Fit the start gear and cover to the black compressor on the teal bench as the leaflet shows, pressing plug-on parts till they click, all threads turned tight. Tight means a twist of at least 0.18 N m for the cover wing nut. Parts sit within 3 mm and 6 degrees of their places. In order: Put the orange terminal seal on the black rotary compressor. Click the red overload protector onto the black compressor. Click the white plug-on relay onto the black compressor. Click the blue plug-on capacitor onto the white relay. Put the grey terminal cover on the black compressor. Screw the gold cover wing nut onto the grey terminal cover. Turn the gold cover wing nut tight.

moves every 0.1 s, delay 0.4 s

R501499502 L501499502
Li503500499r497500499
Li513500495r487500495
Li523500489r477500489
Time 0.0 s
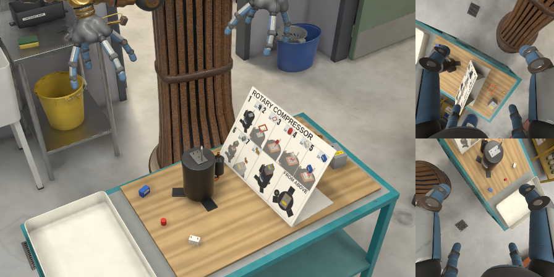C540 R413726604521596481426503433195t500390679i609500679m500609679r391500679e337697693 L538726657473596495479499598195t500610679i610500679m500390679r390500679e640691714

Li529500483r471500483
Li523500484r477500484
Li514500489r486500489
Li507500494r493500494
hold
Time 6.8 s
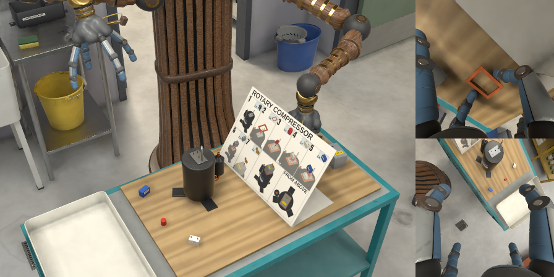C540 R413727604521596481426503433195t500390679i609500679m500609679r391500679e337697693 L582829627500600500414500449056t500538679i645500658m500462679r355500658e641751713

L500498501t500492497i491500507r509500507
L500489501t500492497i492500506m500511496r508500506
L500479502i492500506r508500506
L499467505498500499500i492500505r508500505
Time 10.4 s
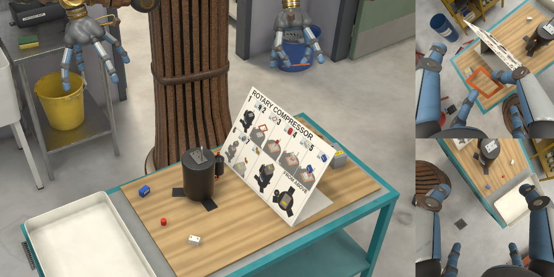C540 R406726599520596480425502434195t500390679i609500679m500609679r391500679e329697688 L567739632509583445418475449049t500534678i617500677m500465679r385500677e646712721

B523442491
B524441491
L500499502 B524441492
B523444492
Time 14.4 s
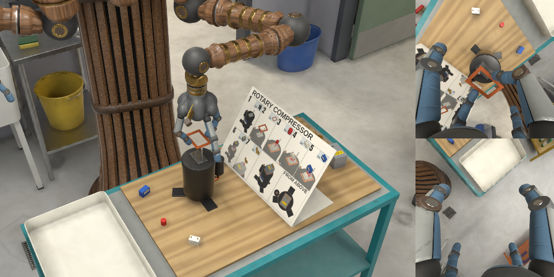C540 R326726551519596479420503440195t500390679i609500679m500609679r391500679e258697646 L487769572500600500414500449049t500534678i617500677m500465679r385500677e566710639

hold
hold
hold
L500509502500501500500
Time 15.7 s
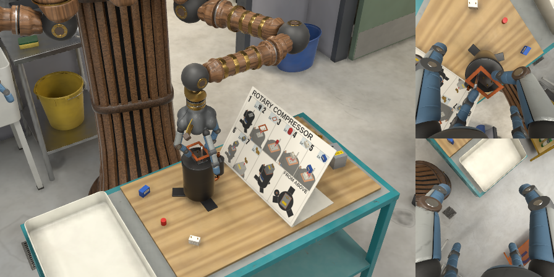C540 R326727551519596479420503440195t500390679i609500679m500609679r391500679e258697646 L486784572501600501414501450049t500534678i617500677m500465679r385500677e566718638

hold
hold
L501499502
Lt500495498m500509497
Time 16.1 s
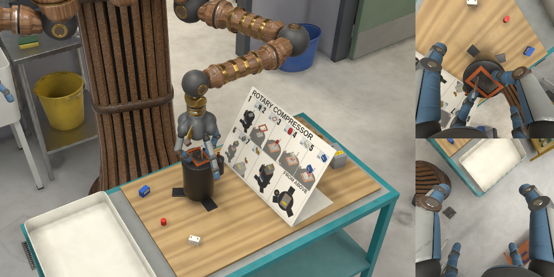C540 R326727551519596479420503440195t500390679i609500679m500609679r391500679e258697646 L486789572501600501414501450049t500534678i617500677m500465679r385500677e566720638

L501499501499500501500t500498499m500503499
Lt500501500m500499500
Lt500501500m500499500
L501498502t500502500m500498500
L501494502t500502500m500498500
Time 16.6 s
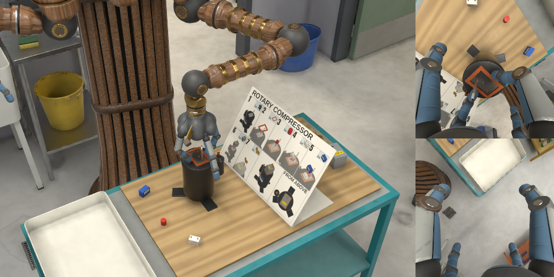C540 R326727551519596479420503440195t500390679i609500679m500609679r391500679e258697646 L486789572501600501414501450050t500534678i617500677m500465679r385500677e566720638

L500490501t500504500m500496500
L500493501i511500494r488500494
Lt500503500i517500490r481500490
Li521500487r481500489
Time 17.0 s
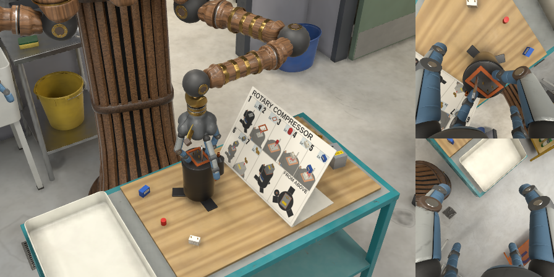C540 R326727551519596479420503440195t500390679i609500679m500609679r391500679e258697646 L486788572500600500414500450053t500536679i617500677m500463679r385500677e567720639

Li516500489r485500490
Li513500490r489500492
L501499502i508500493r490500491
Li506500495r493500494
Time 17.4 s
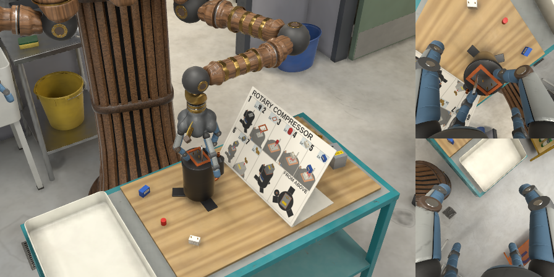C540 R326727551519596479420503440195t500390679i609500679m500609679r391500679e258697646 L486786572500600500414500450061t500540679i625500673m500460679r375500673e567719639

Lr495500496
Lt500495500m500506500
Lt500489500m500512500r497500497
Lt500494500m500505499
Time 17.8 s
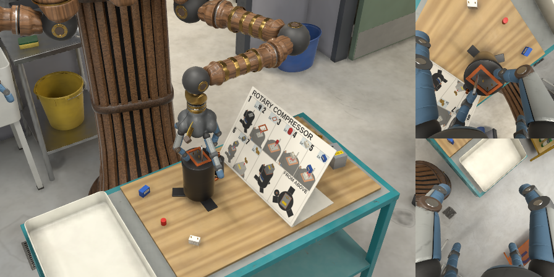C540 R326727551519596479420503440195t500390679i609500679m500609679r391500679e258697646 L486786572500600500414500450062t500541679i643500660m500459679r358500662e567719639

Lt500491496i497500502m500514494r502500502
L501500501t500498500i500500499m500503500r499500500
L501502501t500495498i499500500m500507497r501500501
L501503502t500485493i496500503m500521489r503500503
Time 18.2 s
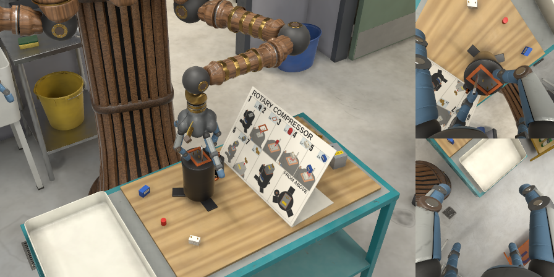C540 R326727551519596479420503440195t500390679i609500679m500609679r391500679e258697646 L486786572500600500414500450053t500536679i646500658m500464679r354500658e567719639

L501503502t500501501i502500499m500499501r499500499
Lt500499500i501500500m500502500r499500499
L500500501t500492497i497500503m500511495r502500501
Lt500502501i501500500m500497502r499500499
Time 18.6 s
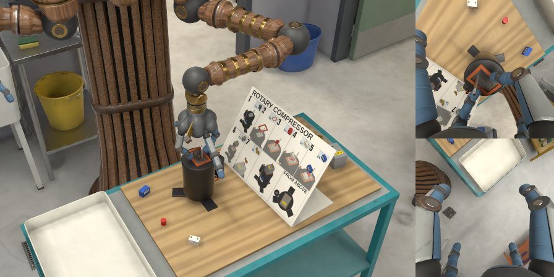C540 R326727551519596479420503440195t500390679i609500679m500609679r391500679e258697646 L486786572500600500414500450038t500530678i644500658m500472677r355500658e567719639

Lt500495498i496500503m500508497r503500503
Lt500510506i503500497m500485508r497500497
L501500501m500489505
L501501501
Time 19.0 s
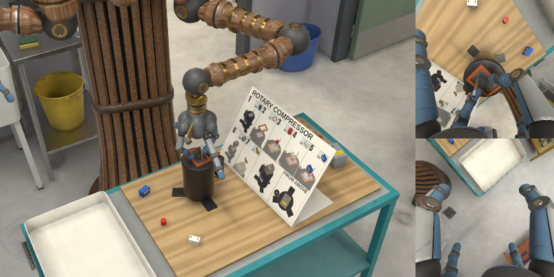C540 R326727551519596479420503440195t500390679i609500679m500609679r391500679e258697646 L486787572500600500414500450023t500523675i644500659m500481674r356500659e567720639

L501502502t500504501m500493502
L501503502m500495502
L501504501
L500504501m500496502
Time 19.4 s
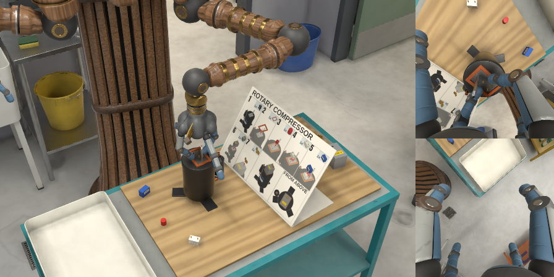C540 R326727551519596479420503440195t500390679i609500679m500609679r391500679e258697646 L486787572500600500414500450028t500526678i644500659m500477677r356500659e567720639

L500505501
Lm500495503
Lt500498499i500500501m500500501r501500501
Lt500494498i496500503m500506498r503500503
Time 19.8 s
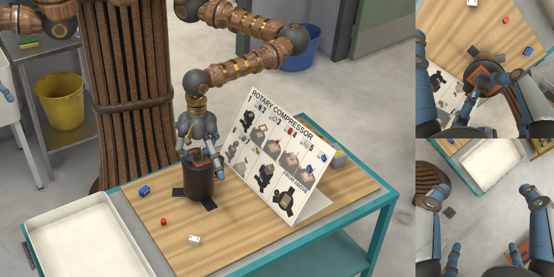C540 R326726551519596479420503440195t500390679i609500679m500609679r391500679e258697646 L486788572500600500414500450036t500529679i645500658m500473678r354500657e567720639

Lt500490496i492500506m500512495r506500505
Lt500490495i492500506m500513494r508500506
L499499501498500501500t500504502i504500497m500494503r497500498
L496492500494500501500t500505502i507500495m500493504
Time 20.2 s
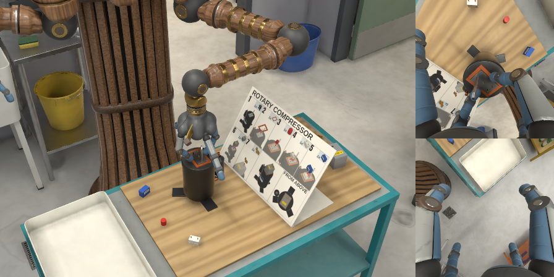C540 R326727551519596479420503440195t500390679i609500679m500609679r391500679e258697646 L486788572501600500414501450036t500529678i646500657m500473677r354500657e566720638

L494489500491500501500t500506503i506500496m500492504
L496493501t500502501i502500498m500497502
Lm501500500
Li501500499m500502499
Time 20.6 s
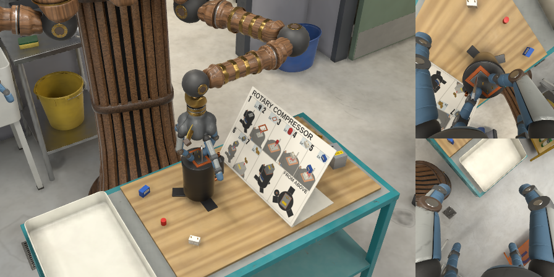C540 R326727551519596479420503440195t500390679i609500679m500609679r391500679e258697646 L486789572500600499414500450029t500525677i639500662m500476676r360500662e567720639

Li503500497
L496497499497500500500i503500497
L490493496493500500500i504500496
L485493494486500501500
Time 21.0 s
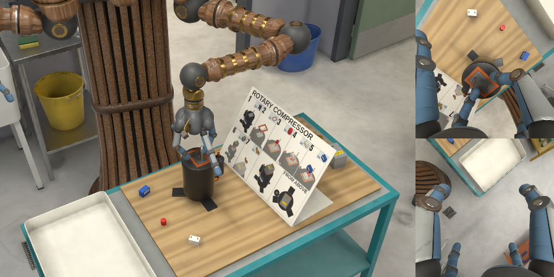C540 R326726551519596479420503440195t500390679i609500679m500609679r391500679e258697646 L484786571499600491414495450040t500529679i643500660m500470680r354500658e568719640

L481495493478501501500i503500497
L479497492474502501500i503500497
L477499490472503500500
L471503481479506499500i503500497
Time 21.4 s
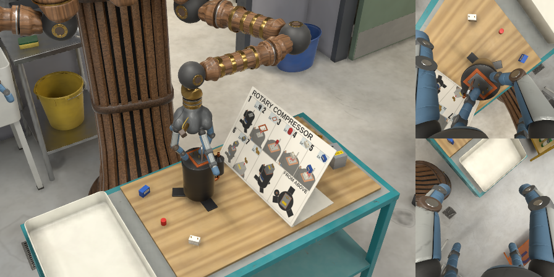C540 R326727551519596479420503440195t500390679i609500679m500609679r391500679e258697646 L482785570499599487414493450038t500529679i642500661m500471679r355500658e567718640

L465509470489510496500
L469519461496512493500i503500497
L477530457498513491500i503500497
L487537462502512492500i506500494
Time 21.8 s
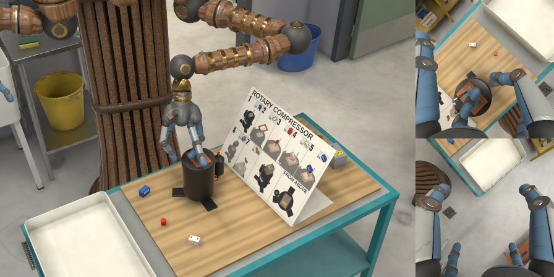C540 R326726551519596479420503440195t500390679i609500679m500609679r391500679e258697646 L472783564498588452413475458038t500529679i641500662m500471679r355500658e569721641

L494539471506510494500
L499534480515507496500
L501527487524503498500e470506477
L500520491528501499500
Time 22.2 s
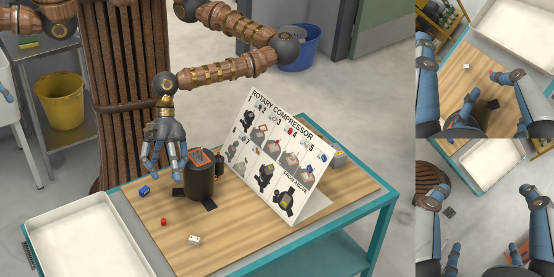C540 R326727550519596479420503440195t500390679i609500679m500609679r391500679e258697646 L459791547498583445405481476038t500529679i639500664m500471679r355500658e557723628

L499519494527501499500
L500517496521500499500
L500516499514500499500
L501511501507500500500
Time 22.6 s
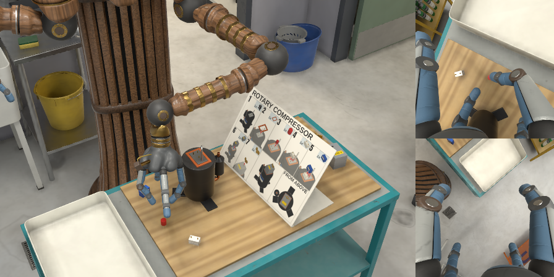C540 R326726551519596479420503440195t500390679i609500679m500609679r391500679e258696646 L458807538499594465402492483038t500529679i640500663m500471679r355500658e546726618

hold
L501499501500500500500
L501499501
hold
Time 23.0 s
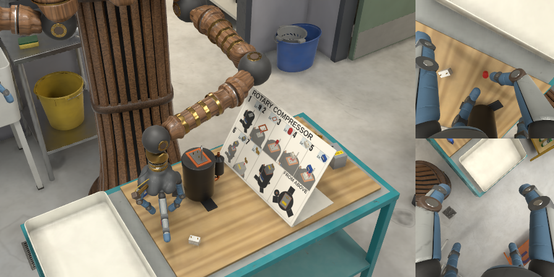C540 R326727551519596479420503440195t500390679i609500679m500609679r391500679e258696646 L457815536500600498402499483038t500529679i640500663m500471679r355500658e532730610

hold
hold
hold
L501507501
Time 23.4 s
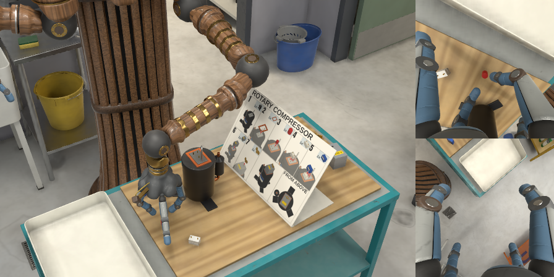C540 R326726551519596479420503440195t500390679i609500679m500609679r391500679e258696646 L457816537500600500402500483038t500529679i640500663m500471679r355500658e531731610

L500516501
L500521502
L500521502
L501517502
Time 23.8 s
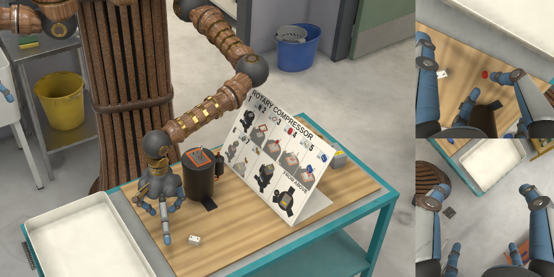C540 R326727551519596479420503440195t500390679i609500679m500609679r391500679e258696646 L457817536500600500402500483038t500529679i640500663m500471679r355500658e531731610

L501511501
L501504501
hold
hold
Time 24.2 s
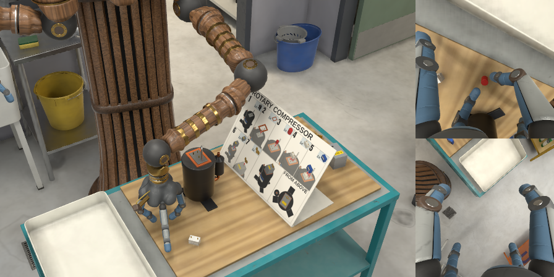C540 R326727551519596479420503440195t500390679i609500679m500609679r391500679e258696646 L457826537500600501402500483038t500529679i640500663m500471679r355500658e530735610

L501499501
Lt500497500m500503500
L501499501500499499500t500491500m500508500
Lt500488500m500512500
Lt500488500m500513500
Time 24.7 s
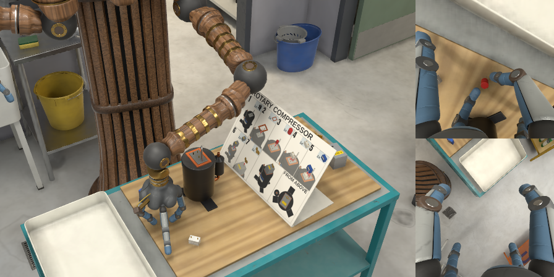C540 R326727551519596479420503440195t500390679i609500679m500609679r391500679e258696646 L457828537500600500402500483038t500529679i640500663m500471679r355500658e530737610

Lt500496498i505500495m500506497r500500499
Lt500499499i506500495m500502499
Lt500494496i505500496m500509495r501500500
Lt500488494i500500499m500515492r502500501
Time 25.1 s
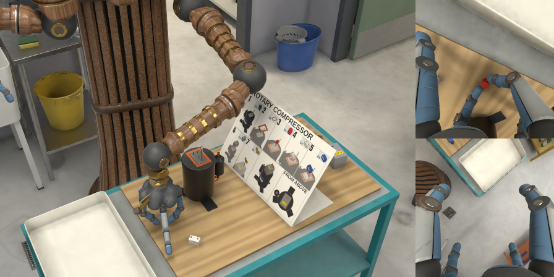C540 R326727551519596479420503440195t500390679i609500679m500609679r391500679e258696646 L457828537501600500402501482021t500520679i640500663m500479679r355500658e529737609

L500498501t500485492i494500505m500521488r504500503
L500489502i492500506r505500504
L501478502499500501500i492500506r504500503
L501466501497499501500t500487493i492500506r503500502
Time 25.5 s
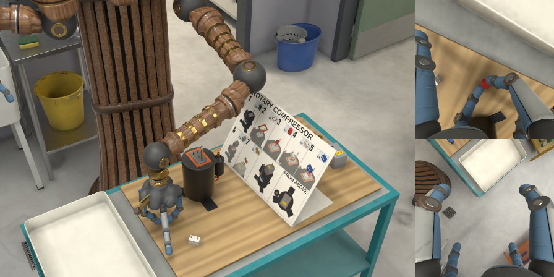C540 R326727551519596479420503440195t500390679i609500679m500609679r391500679e258696646 L457828537501600500402501482014t500517678i644500660m500483679r360500663e529737609

L501459502494498500500i492500505
L501457503485497501500i492500505r501500501
L501461505475496502500i493500505e533481519
L502465507471495503500i492500504e536489523
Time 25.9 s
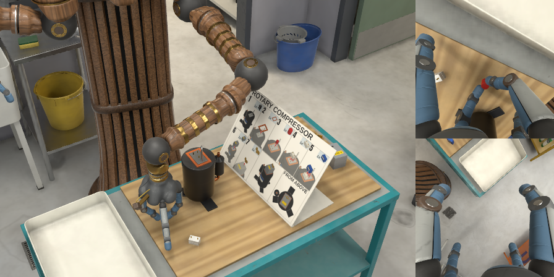C540 R326727551519596479420503440195t500390679i609500679m500609679r391500679e258696646 L457822537500600499402500481013t500515678i635500667m500483678r368500669e530734610

L502467510472495504500i495500503
L503466521478494505500i500500499
L505467533485492506500i498500501
L509468541492491506500
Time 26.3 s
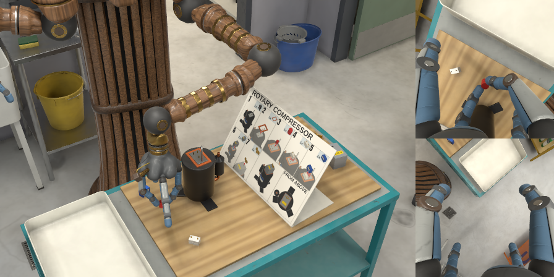C540 R326727551519596479420503440195t500390679i609500679m500609679r391500679e258697646 L457804537499596471403492477013t500515678i627500672m500483678r371500671e541724615

L514472546500491505500i495500502
L523477542510492504500
L530483534520493503500
L533489524527495501500i497500501
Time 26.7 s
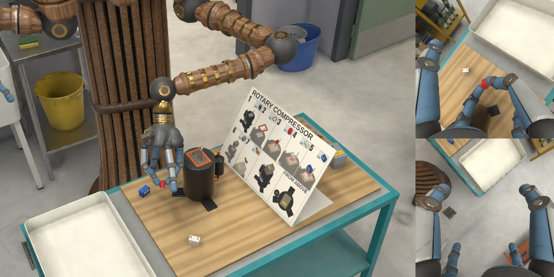C540 R326727551519596479420503440195t500390679i609500679m500609679r391500679e258697646 L459789546497583444407477471013t500515678i622500674m500483678r371500671e555720626

L533494516530496500500
L533497512528498499500e499496499
L532499511524499499500
L527502510516500499500
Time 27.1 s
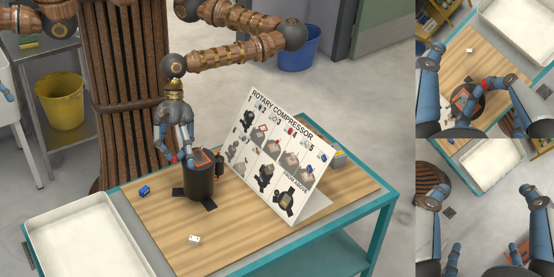C540 R326726551519596479420503440195t500390679i609500679m500609679r391500679e258697646 L469780564498591459413479457012t500515678i618500676m500483678r371500671e564714636

L521503508509500500500
L512502505504500500500
hold
L500500501
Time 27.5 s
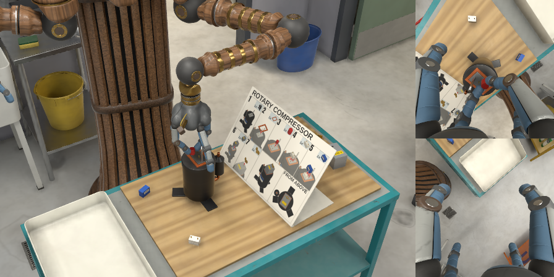C540 R326727551519596479420503440195t500390679i609500679m500609679r391500679e258697646 L483779569500600495414497450012t500515678i616500677m500483678r371500671e565711638

hold
hold
hold
hold
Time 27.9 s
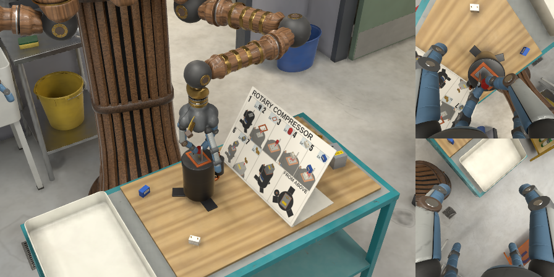C540 R326726551519596479420503440195t500390679i609500679m500609679r391500679e258697646 L487780571500600500414500450012t500515678i616500677m500483678r371500671e567712640

hold
hold
L500502501499500499500t500484491i501500500m501524485
L500505500t500478486m501533477
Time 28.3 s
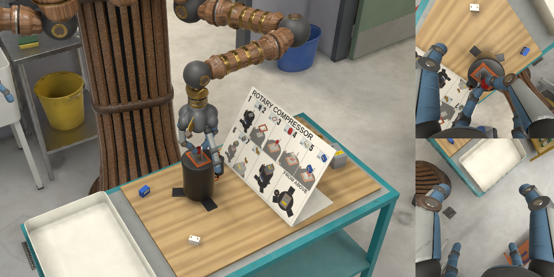C540 R326727551519596479420503440195t500390679i609500679m500609679r391500679e258697646 L487780571500600500414500450012t500515678i616500677m500483678r371500671e567712639

L500506501499500499500t500477485m501534476
L500507501i499500500m500534476
L501506501
L501505502
L501505502
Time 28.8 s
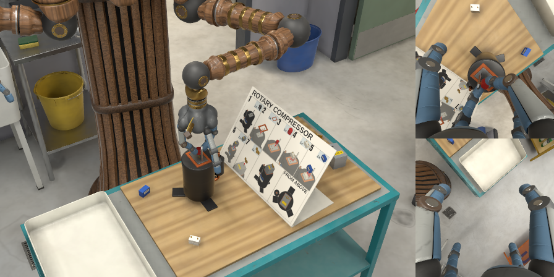C540 R326727551519596479420503440195t500390679i609500679m500609679r391500679e258697646 L487782571501600499413500450012t500515678i617500677m500483678r371500671e566712639

L501505501
L501507501
L501509502
L501512502
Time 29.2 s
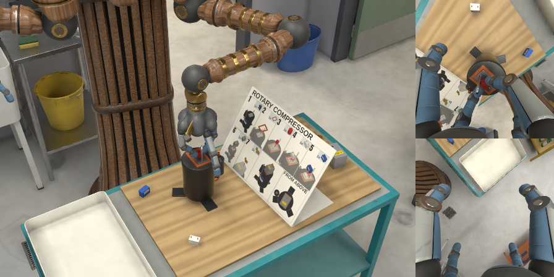C540 R326727551519596479420503440195t500390679i609500679m500609679r391500679e258697646 L487784571502600499414501450012t500515678i615500677m500484678r371500671e566713639

L501515501
L501514501
hold
L502507502
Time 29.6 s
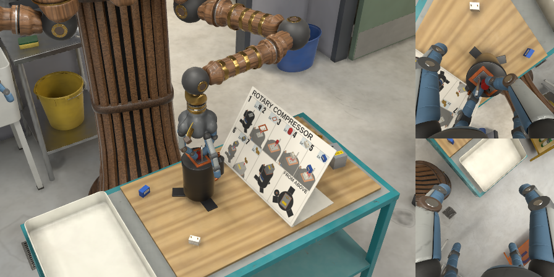C540 R326726551519596479420503440195t500390679i609500679m500609679r391500679e258697646 L487786571502600498414501450011t500515678i616500677m500484678r371500671e566714639

L502501502
L501498502
L501496502
L501496502
